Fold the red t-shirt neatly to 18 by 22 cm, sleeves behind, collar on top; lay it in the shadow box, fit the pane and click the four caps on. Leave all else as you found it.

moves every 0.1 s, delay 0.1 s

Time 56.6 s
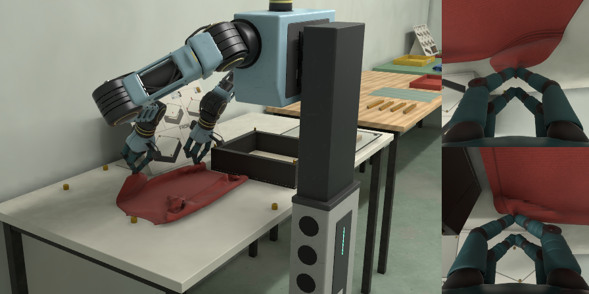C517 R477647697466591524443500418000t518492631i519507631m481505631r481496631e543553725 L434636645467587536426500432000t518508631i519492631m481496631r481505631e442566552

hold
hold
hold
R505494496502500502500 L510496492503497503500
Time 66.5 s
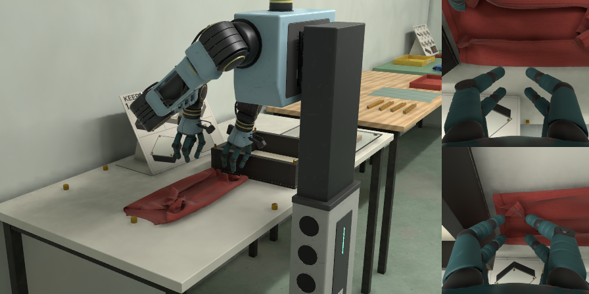C517 R511645673477596516443500418030t519477631i519523631m481523632r481477631e560566725 L474637672489599507443500418030t518523631i519477631m481477631r481523631e456580594

R502510497 L516513533499500498500
R502510498 L516516532499500498500
R501510498 L516519530499500498500
R501510498 L516521529500500498500
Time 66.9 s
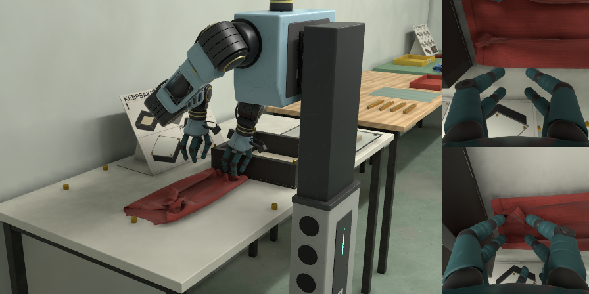C517 R511649672477596516443500418030t519477631i519523631m481523632r481477631e559568724 L480642684492600504443499418030t518523631i519477631m481477631r481523631e467579607

R501510499 L515524526500500498500
R501510499 L511529518
R501510499 L506531510
L503524503
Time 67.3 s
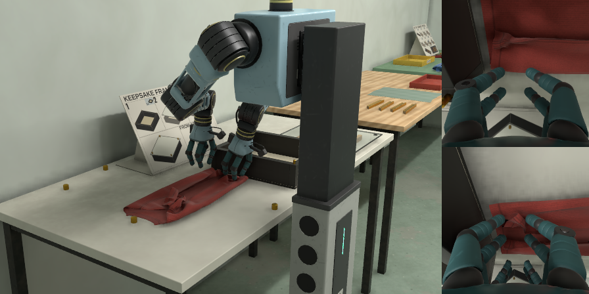C517 R512653672477596516443500418030t519477631i519523631m481523632r481477631e559569724 L484651691494600503443499418030t518523631i519477631m481477631r481523631e476578615

hold
hold
hold
hold
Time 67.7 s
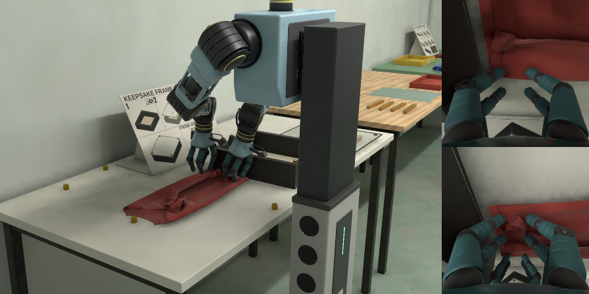C517 R512654672477596516443500418030t519477631i519523631m481523632r481477631e559570723 L484655691494600504443500418030t518523631i519477631m481477631r481523631e478579616

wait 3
R499500498 L500500498
hold
hold
L500499498
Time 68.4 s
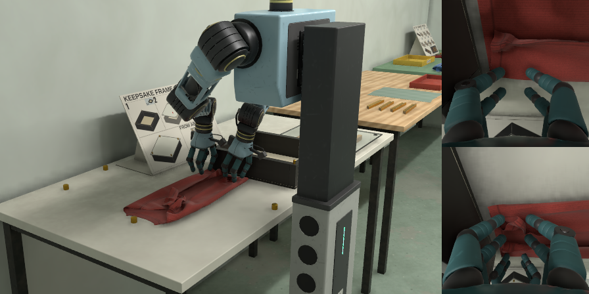C517 R512654672477596516443500418030t519477631i519523631m481523632r481477631e559570723 L484655691494600504443500418030t518523631i519477631m481477631r481523631e478579616

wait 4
R500502499 L500502499
R500504499 L500504499
R500505499 L500505499
R500505499 L500505498
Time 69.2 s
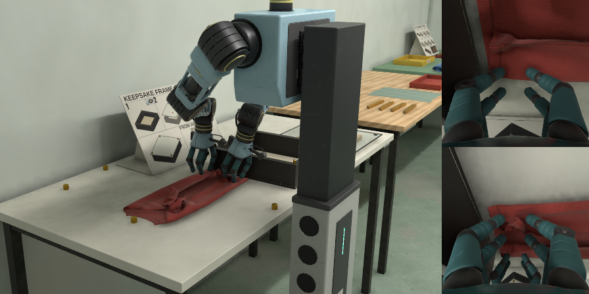C517 R511654672477596516443500418030t518477631i519523631m481523632r481477631e559570723 L484655691494600504443500418030t518523631i519477631m481477631r481523631e479579616

R500505499 L500505498
R500504499 L500502498
hold
L500501499
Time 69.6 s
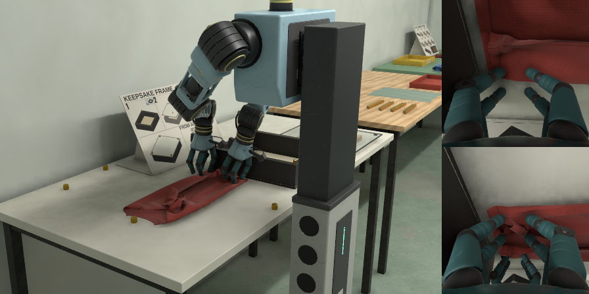C517 R511656672477596516443500418029t518477631i519523631m481523632r481477631e559571723 L484657691494600504443500418030t518523631i519477631m481477631r481523631e479579616

hold
L500502499
Li500500501
Ri500501501 Lt501500501
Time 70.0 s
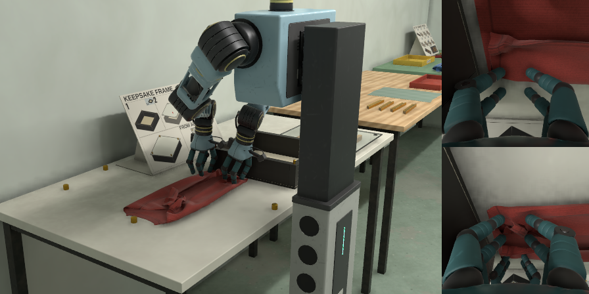C517 R511656672477596516443500418029t518477631i519523631m481523632r481477631e559571723 L484657691494600504443500418030t519523631i519477631m481477631r481523631e479579616

hold
L499502498500500500500
Li500499501
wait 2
Rt500505500i500495500m500494499r500505500 Lt500494499i500505500m500504500r500494499
R499502498 L499503497i500506500r500494500
Ri500495500m500494500r500505500 L498502496t500494500
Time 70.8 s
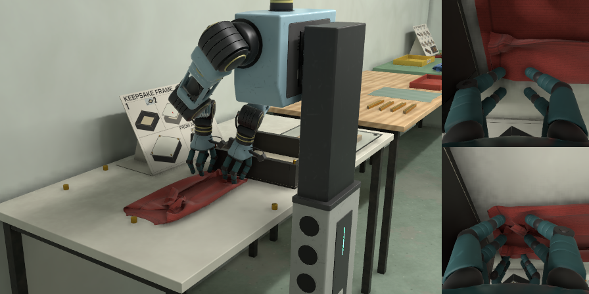C517 R511656672477596516443500418024t518480631i519521631m481519631r481480631e559571723 L484657691495600504443500418024t519519631i519479631m481479631r481520631e479579616

R498502497t500505500i500495500m500495500r500505500 L498502495t500495500i500506500m500504500r500495500
R498502496i500495500m500495500r500505500 L497502495t500495500i500505500m500504500r500495500
R498502496t500505500i500495500m500495500r500505500 L497503495t500495500i500505500m500504500r500495500
R498502496t500505500i500495500m500495500r500505500 L497503495t500495500i500505500m500504500r500495500
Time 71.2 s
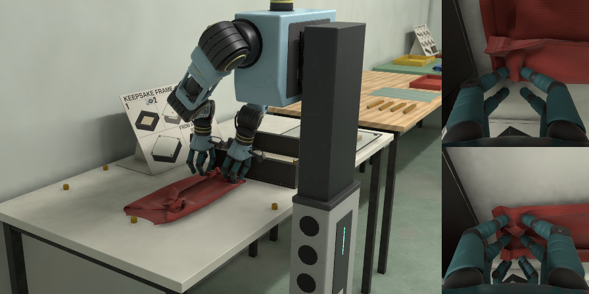C517 R511656671477596516443500418017t518484631i519517631m481514631r481484631e558571722 L483657690494600504443500418015t519514631i519484631m481483631r481515631e478579615

R498502496t500505500i500495500m500495500r500505500 L497502495t500495500i500505500m500504500r500495500
R497502496t500505500i500495500m500495500r500505500 L497502495t500495500i500505500m500504500r500495500
R497503496t501505500i500495500m500495500r500505500 L497502495t500495500i500505500m500504500r500495500
R498502496t501505500i500495500m500495500r500505500 L497503495t500495500i500501500m500504501r500495500
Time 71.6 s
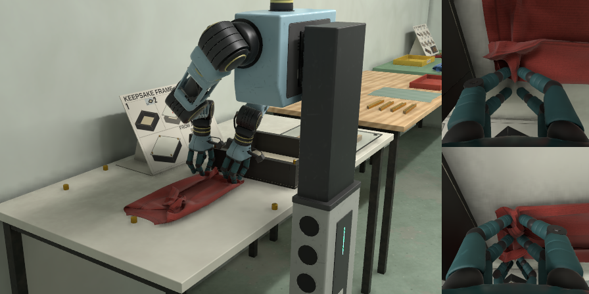C517 R510656670477596516443500418006t518489631i519512631m481508631r481491631e557572721 L482657689495600504443500418007t519509631i519487632m481488631r481508631e477580614

Rt501500500i500495500m500495500r500505500 Lt500494500m500504501r500495500
R499503497i500495500m500495500r500505500 L498503496t500494499m500505500r500495500
R499503498t500500499i500494499m500494499r500506499 L498502497t500499499m500506500r500494500
Ri500494500r500508499 Lm500507499
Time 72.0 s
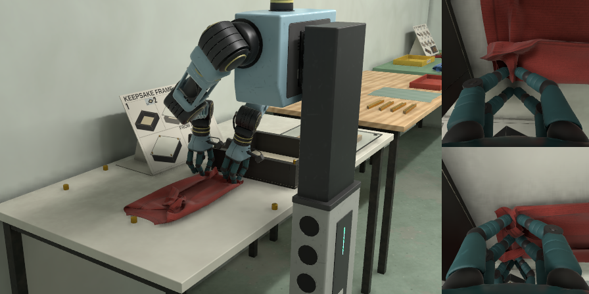C517 R509656669477596516443500418005t518487632i519509632m481506632r481493633e556572721 L482656688495600504443500418006t519506632i519484632m481491632r481505632e476580613

R500502499t500502499i500497499m500496498r500505498 Li500503499m500507499
Rt500515494i500480489m500478487r500522487 L499503498t500499500i500504499m500505498r500495498
Rt500526486i500465475m500463472r500537472 Lt500486493i500522490m500522487r500477486
Rt500531480i500459464m500456461r500543461 Lt500476485i500537477m500537473r500463471
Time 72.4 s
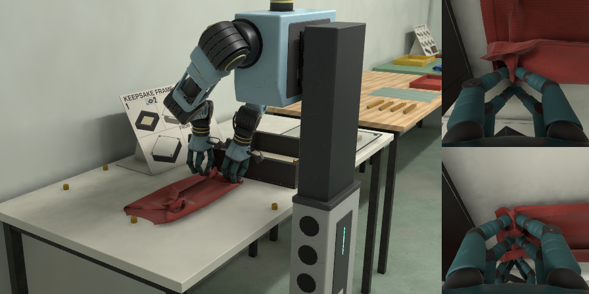C517 R509656669477596516443500418002t518489631i519507631m481505632r481495632e556572721 L482657688495600504443500418003t519505631i519486631m481493632r481504633e476580613

Rm500457461 Lt500471479i500543467m500544461r500456459
R500502499500500500500
Ri500460465
Lm500542462
R500500499 L499500498
R499493497501500500500 L498493497
R498485496501500499500 L497485495501500500500
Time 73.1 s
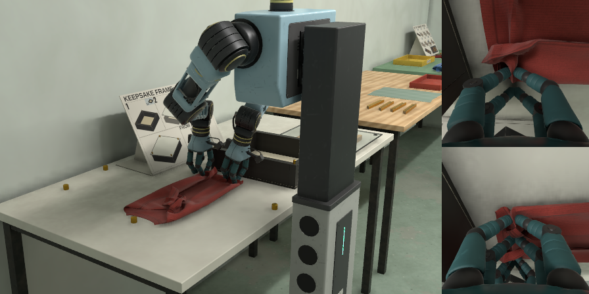C517 R509656669477596516443500418001t518489630i519506631m481504632r481495632e556572721 L482657688495600504443500418001t519504630i519487630m481494632r481503632e476581613

R497477493502500498500 L496477493502500499500
R496473492502500497500 L496473491503500499500
R494472490503500497500 L495472490503500498500
R494473490503500497500 L494472490503500498500
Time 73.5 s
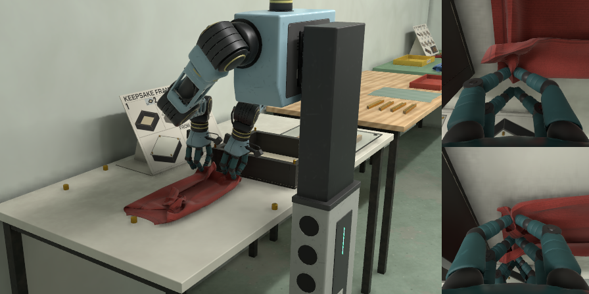C517 R508649668479596517443502418001t518489630i519506631m481504632r481495632e553571721 L480650687495600506443502418001t519504630i519487630m481494632r481503632e470581608

R493474489503500497500 L493473489503500498500
R492474487503500496500 L492473488503500498500
R491475486503500496500 L491475486504500497500
R490477484503500496500 L490476484504500497500
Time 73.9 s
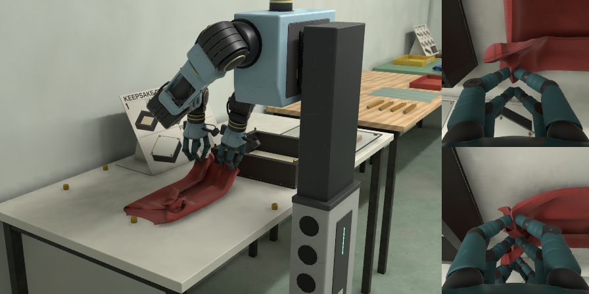C517 R506641664483596520443507418001t518489630i519506631m481504632r481495632e547570719 L478642684497599510443507418001t519504630i519487630m481494632r481503632e464581602

R489478483504500496500 L490477483504500497500
R488478482504500496500 L489478482503500497500
R488480481504500496500e470499483 L488480481503500497500
R487482480503500497500 L487482480503500497500
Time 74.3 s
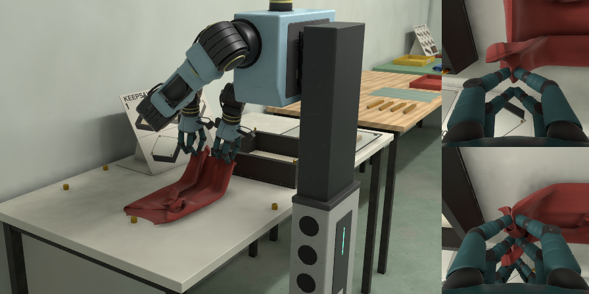C517 R503634660486596523444512418001t518489630i519506630m481504632r481495632e541571716 L475635679500599514443512418001t519504630i519487630m481494632r481503632e459581597

R487484478503500497500 L486484479503500497500
R486486478503500497500 L486485478503500497500
R486486477503500496500e470496477 L486486477504500497500
R486487478503500497500e468489477 L486487478504500498500
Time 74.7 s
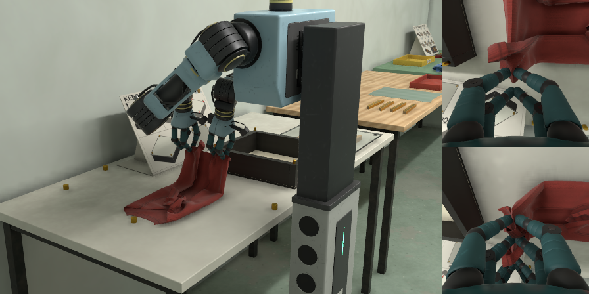C517 R498629653490596527444517419001t518489630i519506630m481504632r481495632e530571708 L471629672504598518444517419001t519504630i519487630m481494632r481503632e454581586

R489490483503500498500e474488483 L490490483
L494494490
hold
hold
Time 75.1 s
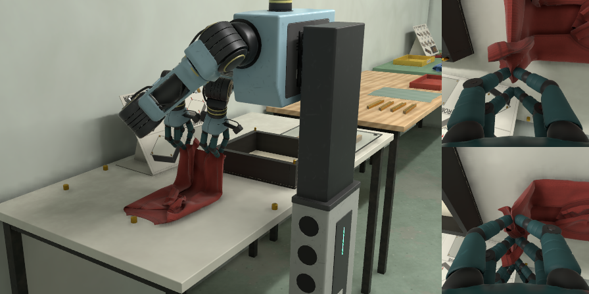C517 R495626648493595530444521420001t518489631i519506630m481504632r481495632e524568704 L467626667505598521444521420001t519504630i519487630m481494632r481503632e451581581

hold
hold
hold
hold
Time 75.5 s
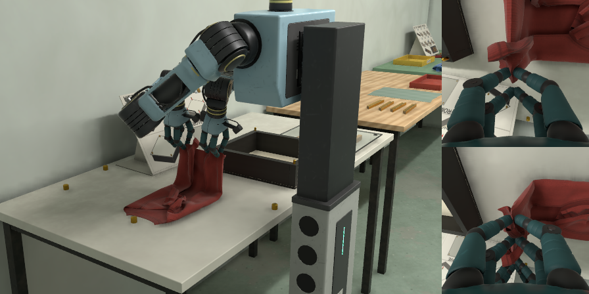C517 R495626648493595530445521419001t518489631i519506630m481504632r481495632e523568703 L467626667505598521444520420001t519504630i519487630m481494632r481503632e451581581

R501500500 L501500500
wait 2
B500503500
R501500500 B500513500
B500528500
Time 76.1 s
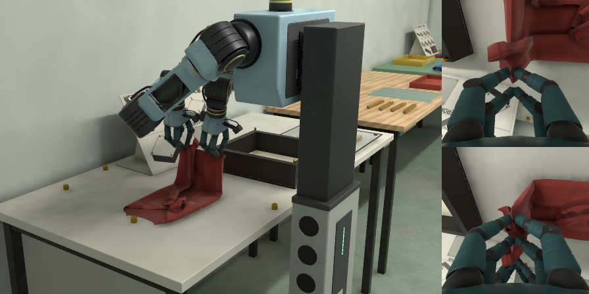C517 R495626648493595530445521419001t518489631i519506630m481504632r481495632e523568703 L467626667505598521444520420001t519504630i519487630m481494632r481503632e451581580

B500541500
L497499494501500499500 B499549500
B499551499
B500547499
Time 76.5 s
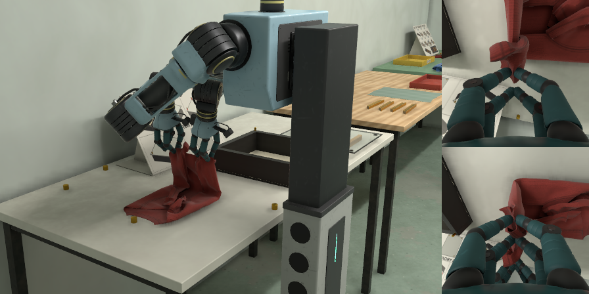C517 R484626633493595530445521419001t518489631i519506630m481504632r481495632e512568686 L456626652506598521444521420001t519504630i519487630m481494632r481503632e440581563

B500537500
L503500504 B500523500
hold
hold
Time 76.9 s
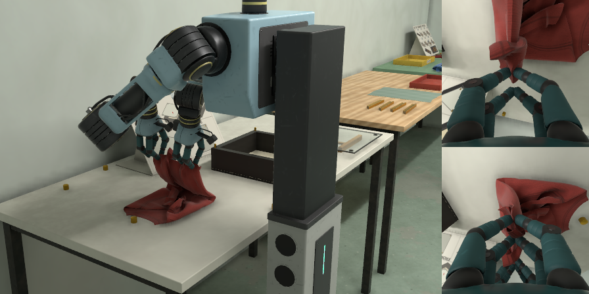C517 R476626621493595530444521420001t518489631i519506630m481504632r481495632e506568678 L449626640506597522444521420001t519504630i519487630m481494632r481503632e433581555

hold
hold
hold
hold
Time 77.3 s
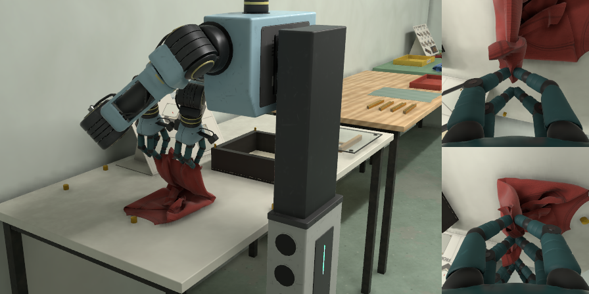C517 R477626623493595530444521420001t518489631i519506630m481504632r481495632e506568678 L450626642506598521444521420001t519504630i519487630m481494632r481503632e433581555

hold
hold
hold
hold
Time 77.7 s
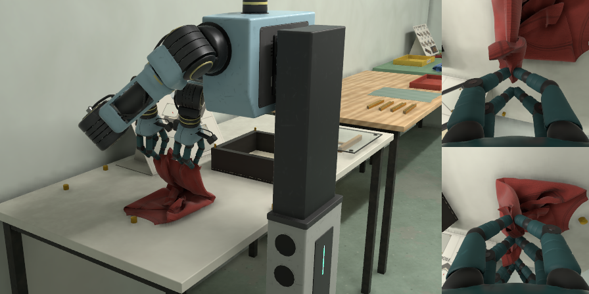C517 R477626622493595530444521420001t518489631i519506630m481504632r481495632e506568678 L449626641506598521444521420001t519504630i519487630m481494632r481503632e433581555

hold
R497504494501500499500e492496494 L497504494502500499500
R494508489502500498500e485493487 L494508489503500498500
R491512485502500497500e482495481 L491512485504500497500
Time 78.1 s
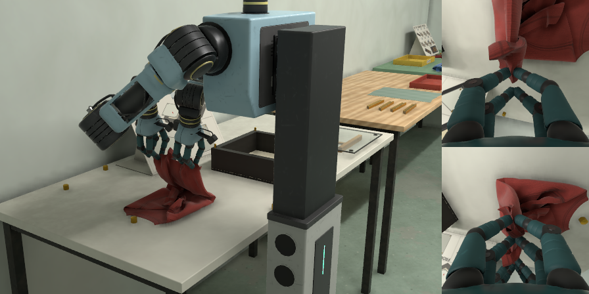C517 R477626622493595530444521420001t518489631i519506630m481504632r481495632e505568677 L449627641506597522444521420001t519504630i519487630m481494632r481503632e433581554

R490513483503500497500 L489513482505500496500
R489513483502500497500 L489514482505500496500
R490514483502500497500 L490515483505499496500
R491515484503500497500 L491516485505499497500
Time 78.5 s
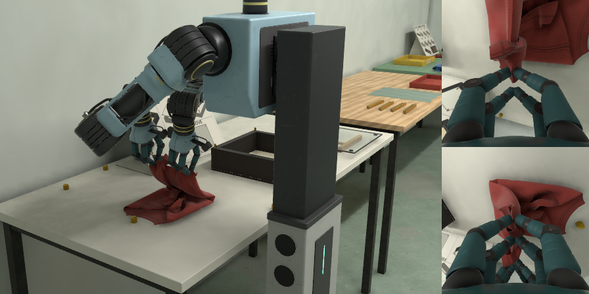C517 R473630617496594533445525420001t518489631i519506630m481504632r481495632e500567671 L446631636510596526445527421001t519504630i519487630m481494632r481503632e433582546

R492517486503500498500 L492517486505500497500
R492518487503500498500 L492518486505500497500
R492519488503500498500 L492519487505500497500
R493519488503500498500 L492520488506500496500
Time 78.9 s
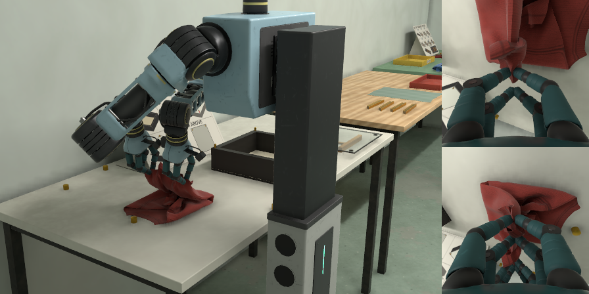C517 R470636612500593536446530422000t518489631i519506630m481504632r481495632e497570661 L443637631514594532447534423001t519504630i519487631m481494632r481503632e434583537

R493519488503500498500 L492519488506500496500
R493519488503500499500 L492520488506500496500
R494518489503500499500 L493518488505500497500t500473481
R496513492 L495514491
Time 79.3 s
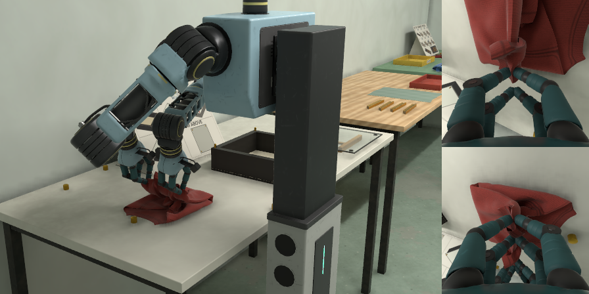C517 R467642609502592540447535423000t518489631i519506630m481504632r481495632e496573653 L440643628518591538448541425001t519504630i519487631m481494632r481503632e435583531

R498507495
hold
L501500500
hold
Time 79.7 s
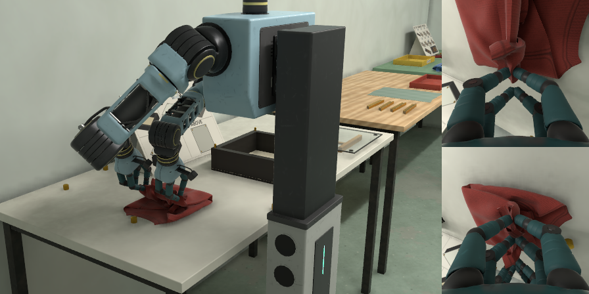C517 R466645607503591541447536423000t518489631i519506630m481504632r481495632e495573651 L439646626519590540449544426001t519504630i519487631m481494632r481503632e436584529

hold
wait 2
L502499501
hold
hold
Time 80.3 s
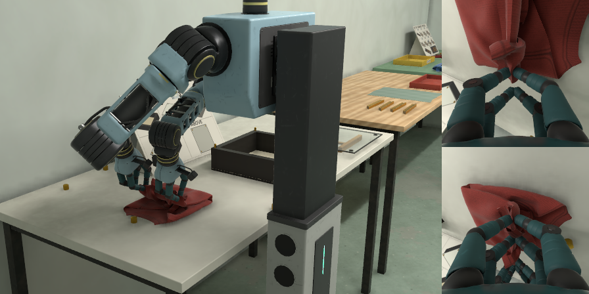C517 R466645607503591541447536423000t518489631i519506630m481504632r481495632e495573651 L439646626519590540449543426001t519504630i519487631m481494632r481503632e436584529

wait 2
R500501498 L500501498501500499500
R498503496 L498502495
R497504494499499500500 L496503493502500499500
R496504493 L496504492502499499500
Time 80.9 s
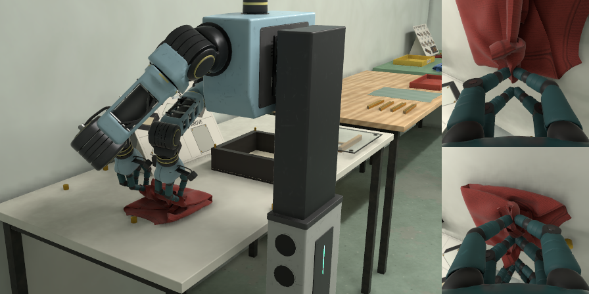C517 R466646606503591541447536423000t518489631i519506630m481504632r481495632e495574650 L438646625519589540449544426001t519504630i519487631m481494632r481503632e436583528

R496504492 L496504492502499498500
R497503493499500501500 L496504492
R498502495 L497502494501500499500
L499501497
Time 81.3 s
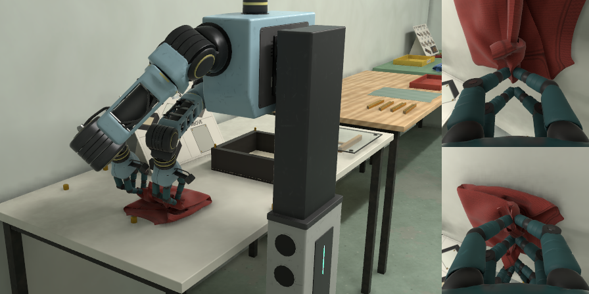C517 R464647604502592540447535423000t518489631i519506630m481504632r481495632e495574648 L437647623521588542450547427001t519504630i519487631m481494632r481503632e436583526

hold
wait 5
R502500501
hold
hold
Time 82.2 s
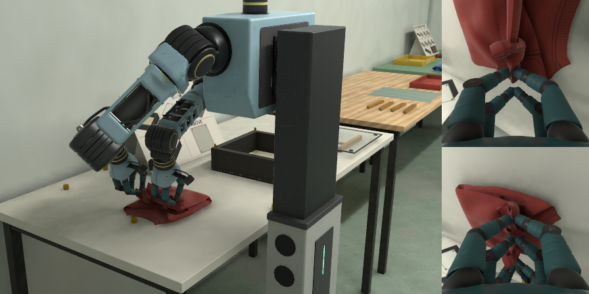C517 R464647603502592540447534423000t518489631i519506630m481504632r481495632e495574647 L436648622521588543450547427001t519503630i519487631m481494632r481503632e436583525

hold
Ri500461466m500458462r500541462 Lr500458460
Rt501521487i500470477m500468474r500532474 Lt500483488i500534478m500533475r500468473
R501499500t501501497i500496495m500496493r500505493 Lt500504498i500510494m500506493r500496493
Rt500485500i500519500m500520499r500480499 Lt500522502i500488500m500481499r500522499
Rt500482501i500524501m500524500r500476500 Lt500525502i500483501m500478500r500525500
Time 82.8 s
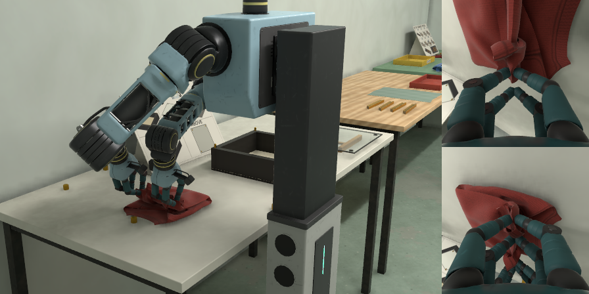C517 R464647604502592540447534423003t519488629i519507629m481506630r481494630e495574647 L436648622521588543450547427003t519508629i519488629m481493630r481505630e436583525

Rt500483502i500524502m500521502r500479502 Lt500522501i500480502
Rt500493501i500512501 Lt500509500i500490501
Ri500504500 Lt500501500m500495500
Rt500501500
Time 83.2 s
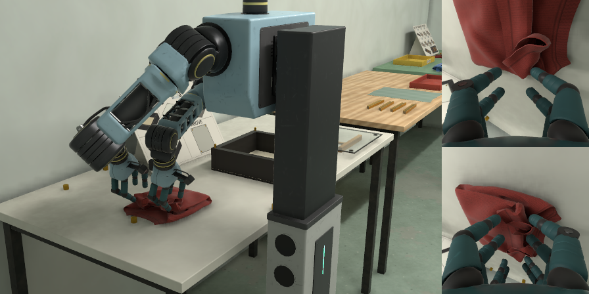C517 R464647603502592540447535423043t518470631i519530631m481527631r481472631e495574647 L436648622521588543450547427044t519531631i519471631m481473631r481528631e436583525

Ri500499500
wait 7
R501499499 L501499499
R501498499 L500498499
R500496498 L500496498
R499494497 L499494497
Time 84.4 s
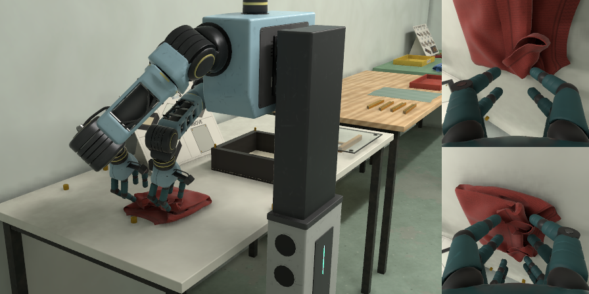C517 R464647603502592540447535423042t518471631i519529631m481528631r481472631e495574647 L436648622521588543450547427042t519529631i519471631m481471631r481529631e436583525

R499491497498500501500 L499491496
R499487499496500502500 L499487496
R500482500495500503500 L499483497
R501478501495500504500 L500479499
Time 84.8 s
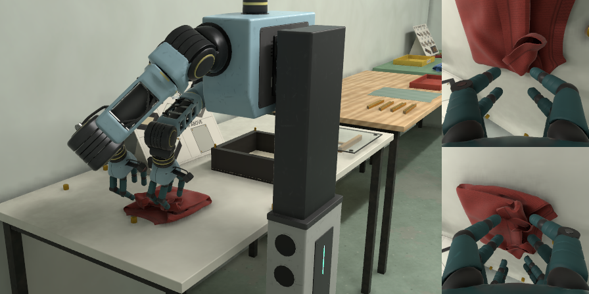C517 R463644602501593537447532422042t518471631i519529631m481528631r481472631e495573649 L435645621521588543450547427042t519529631i519471631m481471631r481529631e435581523

R503475503495500504500 L501475501
R504473505495500504500e500489521 L503473503
R509475509495501503500e502489526 L507477506496500502500
R513479514495501503500 L511482510493500505500
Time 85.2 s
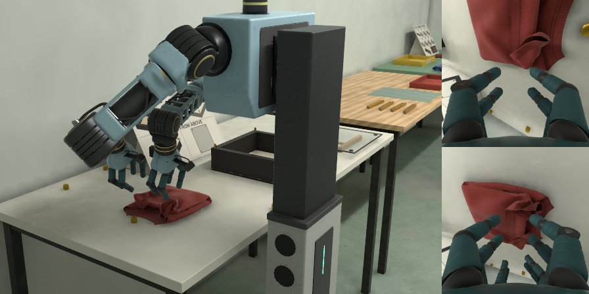C517 R464636603497595532445525420041t518471631i519529631m481528631r481472631e495570656 L435637621521588543450547427042t519529631i519471631m481471631r481529631e434579523

R516483518495500503500 L513487513489500508500
R517486521494500504500 L514489514487501509500
R518490522494500504500 L514489515486501510500
R519495522494500504500 L515490515486500510500
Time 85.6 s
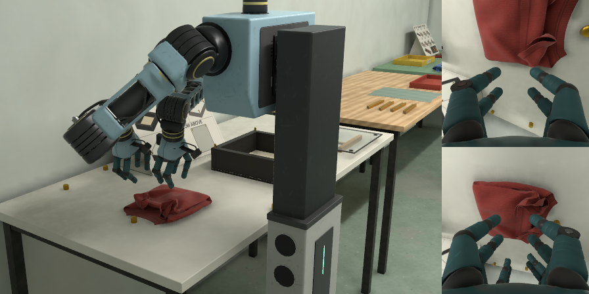C517 R468631608493596526444518419041t518471631i519529631m481528631r481472631e498568667 L439633625514594532447535423042t519529631i519471631m481471631r481529631e432580532

R519498523494500504500 L517492519487500509500
R520499523494500504500 L520495524488500509500
R519499524494501504500 L524497530488500508500
R519500524494501504500 L526498533488500508500
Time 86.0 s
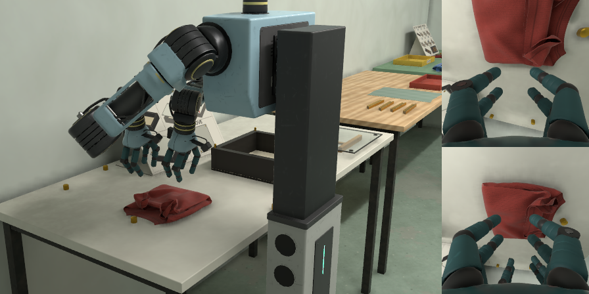C517 R473630614489597520444510418041t518471631i519529631m481528631r481472631e504568675 L443631629506598520444520419042t519529631i519471631m481471631r481529631e432581542

R519500525494500504500 L527498534489500507500
R519500523494500504500 L526498533489500507500
R515500517 L520498524492500505500
hold
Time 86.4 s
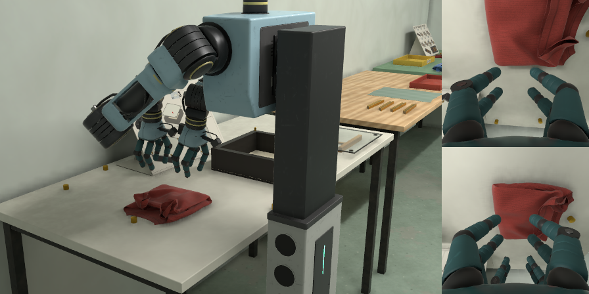C517 R479630623484598512443501418041t518471631i519529631m481528631r481472631e515566688 L451631641497600506443503418042t519529631i519471631m481471631r481529631e437580565

hold
hold
hold
hold
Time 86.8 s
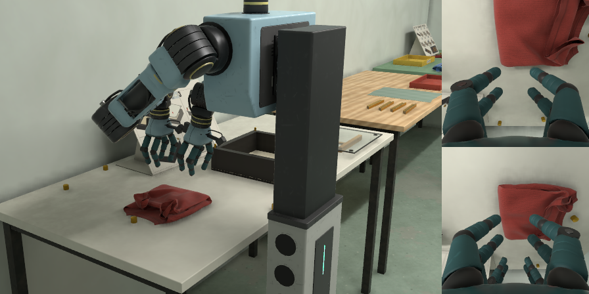C517 R480630625483598511443500418041t518471631i519529631m481528631r481472631e516566689 L453631643496600503443500418042t519529631i519471631m481471631r481529631e438580567

hold
hold
L501500499
hold
